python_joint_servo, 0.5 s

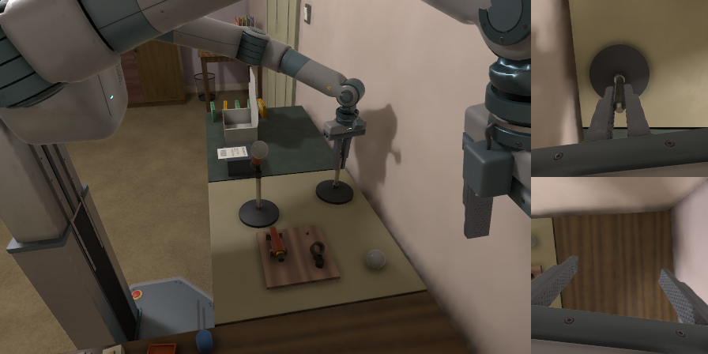R joints 110 -7 100 97 -92 -75 103, 601 -576 1231, 27 -10 -96, -24 -97 3, 128. L joints 73 13 -94 53 -99 74 -41, 742 114 900, 0 0 -100, -99 -13 0, 15. Torso joints 870. Base. Camera 320 -722 1494, 16 80 -58, 98 -20 0
right.servo_j([1.914, -0.127, 1.739, 1.701, -1.613, -1.305, 1.801])
right.gripper.move(0.128)
left.servo_j([1.274, 0.229, -1.638, 0.927, -1.729, 1.289, -0.714])
left.gripper.move(0.015)
torso.move(0.870)
base.move(0.000, 0.000, 0.000)

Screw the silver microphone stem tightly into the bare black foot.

right.servo_j([1.913, -0.127, 1.739, 1.700, -1.613, -1.305, 1.802])
left.servo_j([1.285, 0.228, -1.673, 0.924, -1.700, 1.270, -1.734])
left.gripper.move(0.000)
